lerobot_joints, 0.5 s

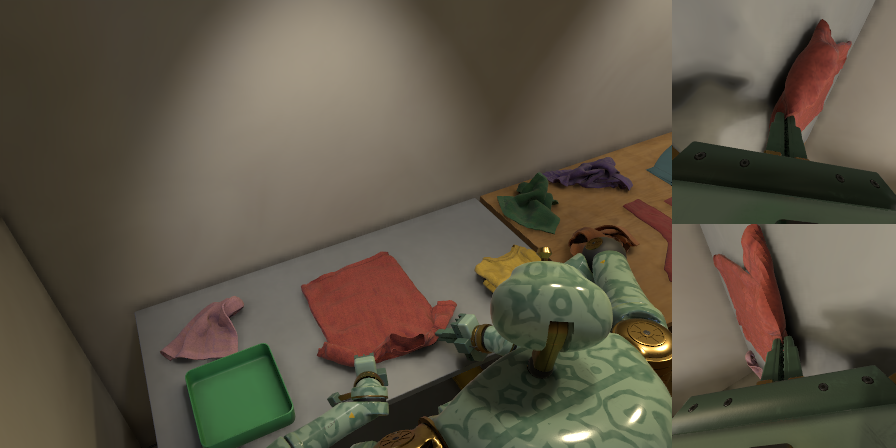R joints 95 41 -126 131 15 -75 37, 480 -98 36, 75 36 -56, -52 -21 -83, 3. L joints 57 51 -83 131 17 -70 8, 487 119 38, 76 -34 -55, 55 -11 83, 2. Torso joints 242. Base. Camera -211 452 1152, 71 -28 -64, -41 -91 -6
{"right_j1.pos": 94.6, "right_j2.pos": 40.6, "right_j3.pos": -125.9, "right_j4.pos": 130.7, "right_j5.pos": 14.5, "right_j6.pos": -75.0, "right_j7.pos": 37.3, "right_grip.pos": 3, "left_j1.pos": 56.8, "left_j2.pos": 51.2, "left_j3.pos": -82.6, "left_j4.pos": 130.9, "left_j5.pos": 17.4, "left_j6.pos": -69.7, "left_j7.pos": 8.2, "left_grip.pos": 2, "t1.pos": 242.5, "forward.pos": 0.0, "left.pos": 0.0, "turn_left.pos": 0.0}

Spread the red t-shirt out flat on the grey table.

{"right_j1.pos": 94.6, "right_j2.pos": 40.6, "right_j3.pos": -125.9, "right_j4.pos": 130.7, "right_j5.pos": 14.6, "right_j6.pos": -75.0, "right_j7.pos": 37.3, "right_grip.pos": 1, "left_j1.pos": 56.8, "left_j2.pos": 51.2, "left_j3.pos": -82.5, "left_j4.pos": 131.0, "left_j5.pos": 17.4, "left_j6.pos": -69.8, "left_j7.pos": 8.2, "left_grip.pos": 1, "t1.pos": 242.4, "forward.pos": -0.2, "left.pos": 0.1, "turn_left.pos": 0.0}
